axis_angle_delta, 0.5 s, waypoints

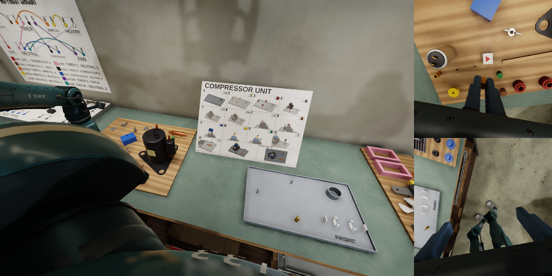R 368 -331 281, -1 0 -100, -57 -82 0, 110. L 181 695 93, 0 1 -100, 5 -100 -1, 9. Base. Head 41 41. Camera 93 55 554, 57 49 -66, 65 -76 0

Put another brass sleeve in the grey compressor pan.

left position: 7.0 -18.0 2.1; rotation: -0.38 -0.22 -0.90 1.6; gripper: 0.0
base: 0.0 0.0 0.0
